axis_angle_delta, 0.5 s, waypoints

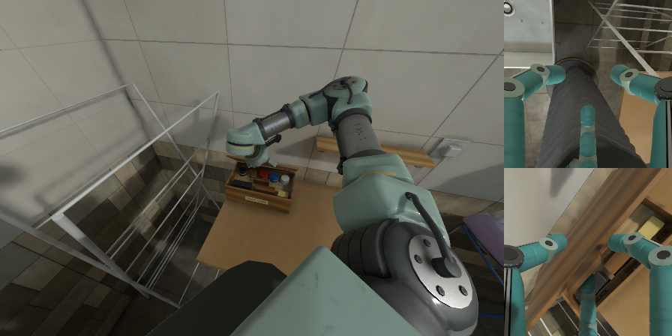R 475 -419 267, 22 -64 -74, -59 52 -62, 50, tips 0 -33 147, 28 16 147, -29 17 147. L 332 299 500, 26 0 -97, 91 -34 24, 55, tips 0 35 147, 30 -18 147, -31 -18 147. Base. Head -38 42. Camera 91 -51 701, 58 -46 -67, -61 -79 0

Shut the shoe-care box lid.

right position: -1.3 1.6 -2.4; rotation: 0.05 0.04 1.00 0.2; gripper: 4.9; index: 0.0 0.0 0.0; middle: 0.1 -0.2 0.0
left position: 0.0 0.0 0.0; gripper: 5.5; thumb: 0.0 0.0 0.0; index: 0.0 0.0 0.0; middle: 0.0 0.0 0.0
base: 0.0 0.0 0.0
